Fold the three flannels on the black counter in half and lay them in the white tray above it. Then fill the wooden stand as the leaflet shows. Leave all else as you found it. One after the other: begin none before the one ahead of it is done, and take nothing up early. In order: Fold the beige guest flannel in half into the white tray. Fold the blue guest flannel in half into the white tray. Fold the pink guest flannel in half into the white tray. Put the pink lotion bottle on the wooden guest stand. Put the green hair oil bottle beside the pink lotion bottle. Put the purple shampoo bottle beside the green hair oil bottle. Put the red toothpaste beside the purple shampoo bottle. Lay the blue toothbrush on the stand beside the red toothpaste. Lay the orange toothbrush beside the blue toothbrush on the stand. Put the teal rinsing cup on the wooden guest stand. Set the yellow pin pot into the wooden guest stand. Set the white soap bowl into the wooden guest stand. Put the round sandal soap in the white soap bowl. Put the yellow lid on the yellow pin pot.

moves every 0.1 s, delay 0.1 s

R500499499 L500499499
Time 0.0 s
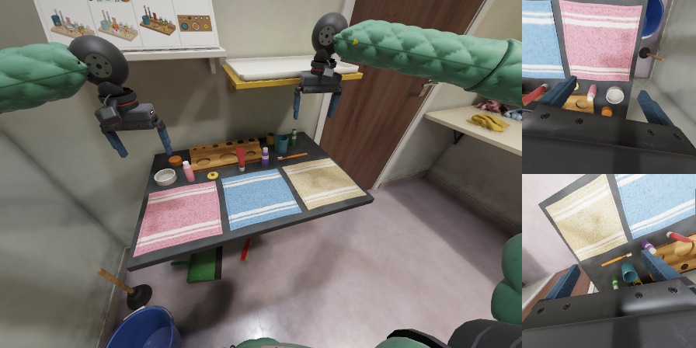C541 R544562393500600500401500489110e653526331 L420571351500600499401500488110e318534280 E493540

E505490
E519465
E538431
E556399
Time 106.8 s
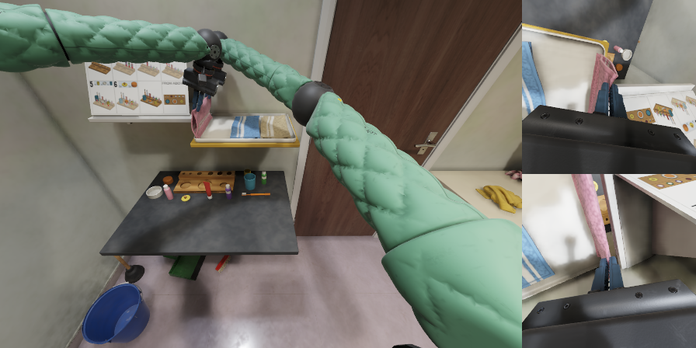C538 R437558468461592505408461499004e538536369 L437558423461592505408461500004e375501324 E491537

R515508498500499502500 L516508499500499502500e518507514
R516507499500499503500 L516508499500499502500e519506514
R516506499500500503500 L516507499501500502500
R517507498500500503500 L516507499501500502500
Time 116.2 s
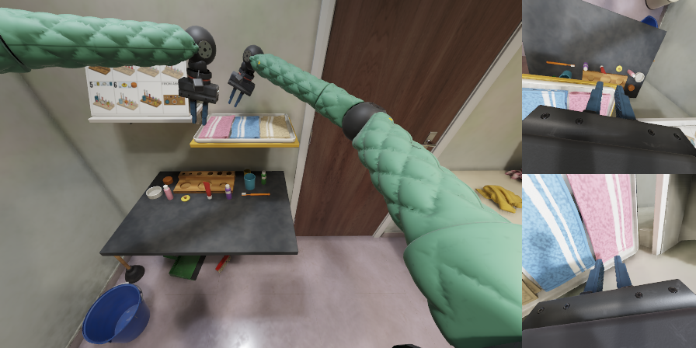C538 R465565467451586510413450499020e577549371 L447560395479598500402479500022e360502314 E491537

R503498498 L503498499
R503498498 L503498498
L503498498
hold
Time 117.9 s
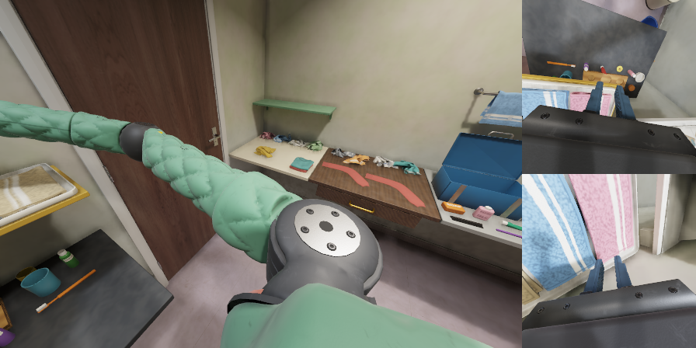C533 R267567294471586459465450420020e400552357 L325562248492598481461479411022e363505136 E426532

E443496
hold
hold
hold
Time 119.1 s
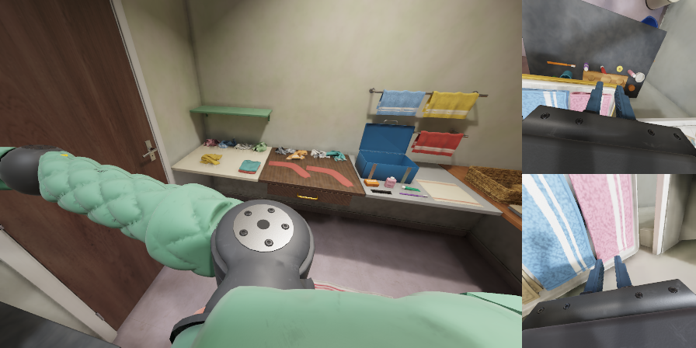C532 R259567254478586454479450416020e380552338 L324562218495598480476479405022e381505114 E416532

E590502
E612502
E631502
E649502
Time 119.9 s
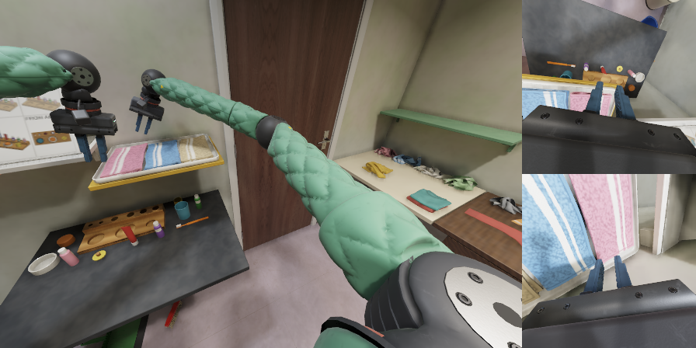C533 R392567443450586494418450472020e528551388 L397562370480598493407479469022e340504266 E473533

E689503
E686503
E681503
E673503
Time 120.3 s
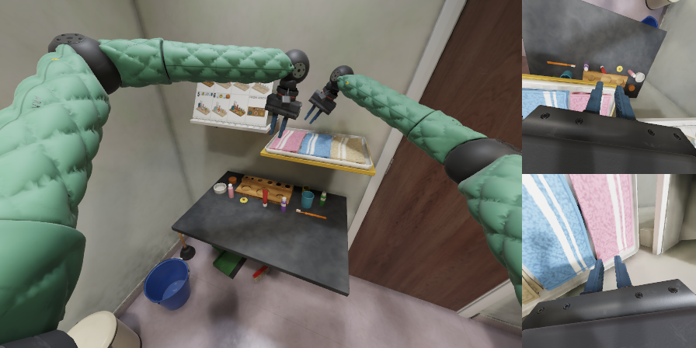C534 R579566455461586532423450539020e635551319 L530561400481598510413479544022e416504368 E519533

E662503
E646503
E627502
E607502
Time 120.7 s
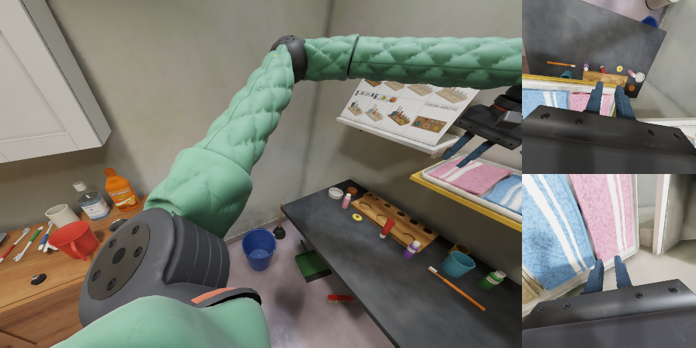C535 R708566349490586550466450580020e662551209 L635561339492598519462479590022e527504389 E559534

E584501
E561501
E536501
hold
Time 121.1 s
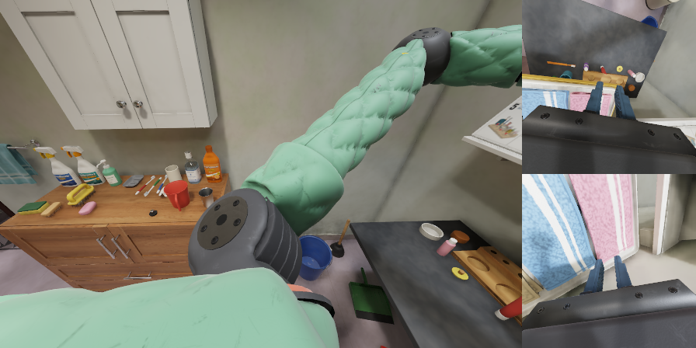C535 R739566257511586549501450587020e642551146 L668561276500598521501479598022e589504365 E582534

hold
hold
hold
hold
hold
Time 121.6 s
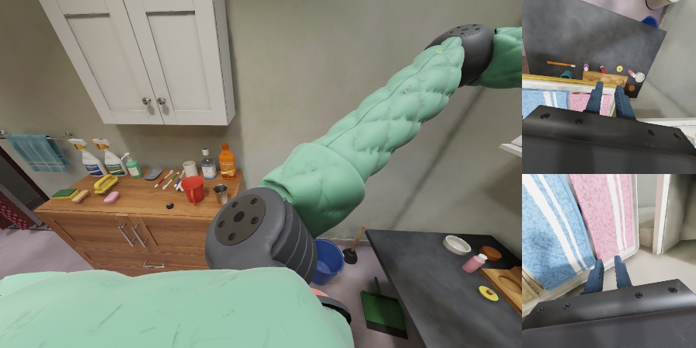C535 R740566242514586549506450587020e636551138 L670561266502598521507479598022e597504359 E586534

E499500
E488500
E465500
E434500
E403500
E374500
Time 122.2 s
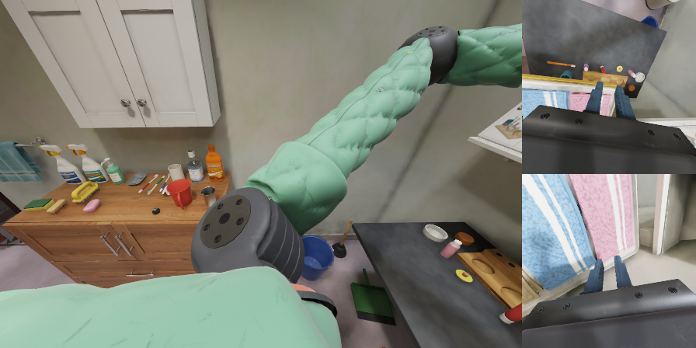C535 R737566269508586550496450587020e646551154 L665561285499598521496479598022e581504369 E579534

E353500
E339500
E336500
E343500
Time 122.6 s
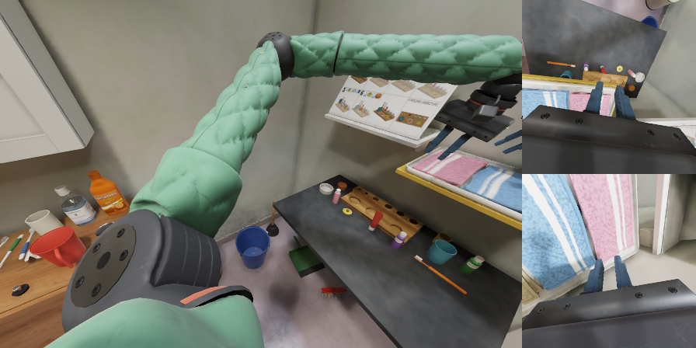C535 R677566391480586546450450571020e662551244 L608561365488598517444479580022e492504391 E547534

E359500
E382500
E412500
E446500
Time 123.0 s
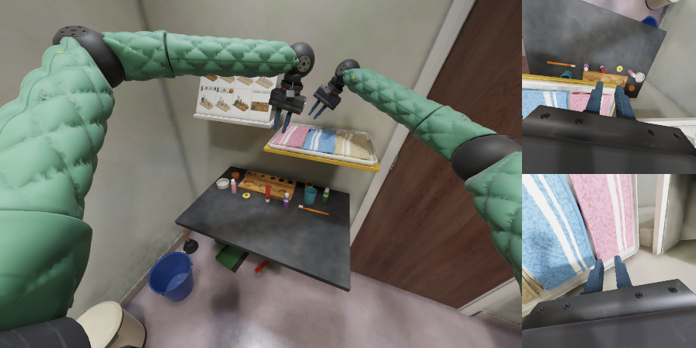C535 R535566466455586523417450524020e615551343 L497561403480598506406479527022e390504350 E508534

hold
hold
hold
hold
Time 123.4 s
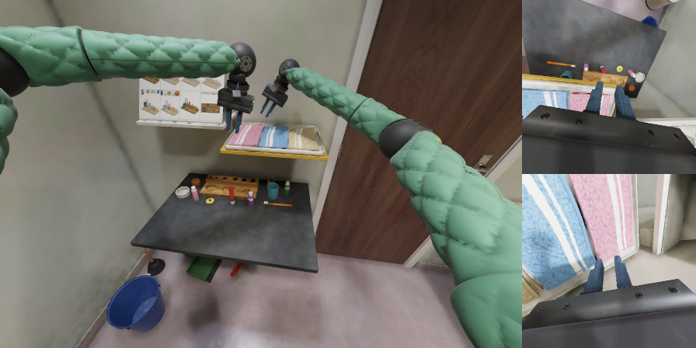C535 R503566469453586517414450512020e599551357 L474561401479598503403479514022e375504335 E500534

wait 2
R502498495499502499500 L500498498500501499500
R505497491498504498500 L499499497499503499500
R510496485497506495500 L497499494499507498500e498507502
R514495480495509493500 L496499492499510497500e494508500
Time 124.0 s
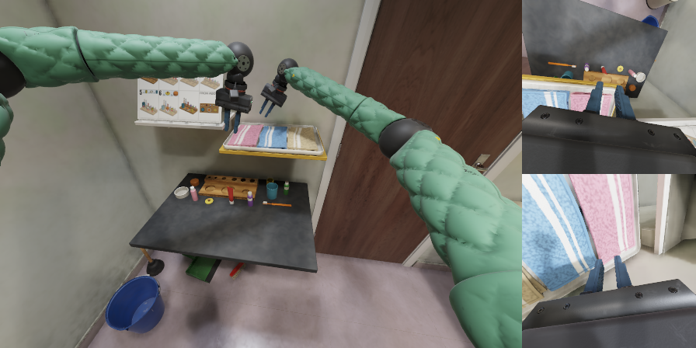C535 R503566467454587517414452515020e600550357 L473561400480598503403480516022e374504334 E500534

R517493474494512491500 L495499491498513496500e490511499
R519492470492513490500 L494500490498514495500
R521493469492514489500e506483496 L494500490498515495500
R520493469492514489500 L494500490498515496500
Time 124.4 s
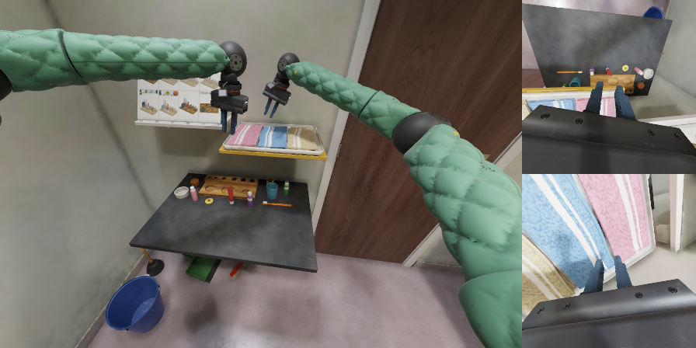C535 R509564457468593516412464533020e606545354 L470561397486599504407486533022e368506331 E500534

R521492468491515489500 L494500490497516496500
R521493468491514489500 L494500490497515495500
R521493468491514489500 L494500490498515495500
R520493468492515490504 L494500490498516496503
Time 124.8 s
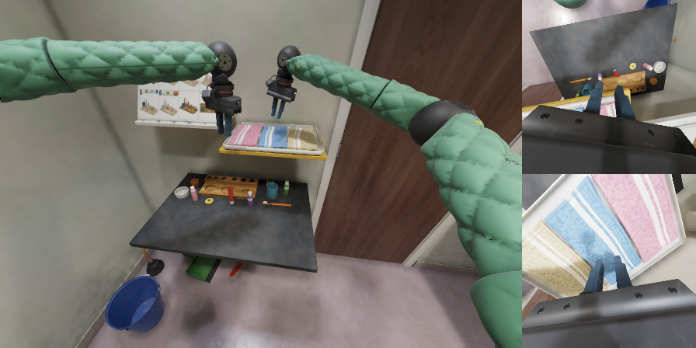C535 R518561445486599509417483554020e612537351 L468562394494600502416493553022e361511329 E500534

R519495468493516492500 L495501490498516497500e493512500
R519496469495516494506 L495501491498517497506e494510500
R519498470496518497500 L494502492499518498500
R517500472498519499503 L495503493500519500500
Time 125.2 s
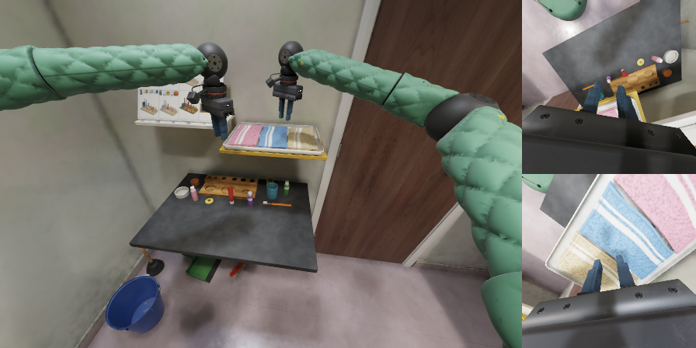C535 R527560431499600502433498574026e621533347 L465563390500600500433500574028e355516326 E500534

R518502472499519500500 L494504493500519500500
R517502472499519500500 L495503494500520500504
R517502472499520500500 L494502494500520500500
R516501473500519500505 L494502494500519501500e499508502
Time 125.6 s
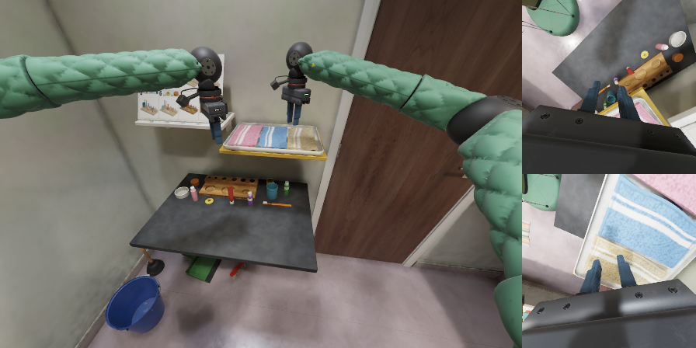C535 R533561421500600500453500588029e629534342 L462565388500600500454500589032e352519325 E500534

R517501472500520500500 L493504493500519501500e498508501
R517501471500520500500 L494503493500519500505e498508501
R516501472499519500500 L494503494500519500500e497510501
R516502472499519500505 L494503494500520500500e498510502
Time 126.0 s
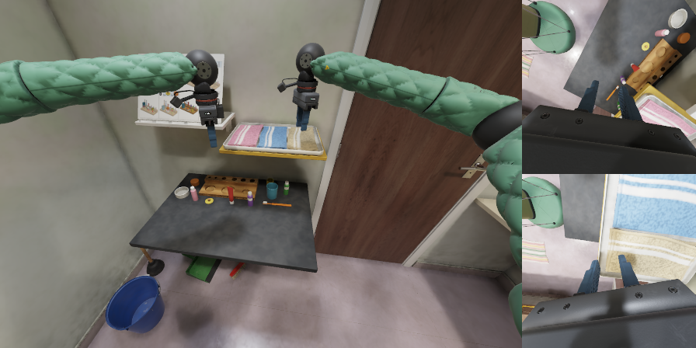C535 R539562410500600501480499598034e639534336 L459566386500600500480500598037e349521323 E500534

R516502473500520500500 L493504494500520500500e498509501
R516501473500519501500 L493503494500519500503
R516502473500519501500 L493503493500520501500
R515502474500519501503 L494503494501519501500
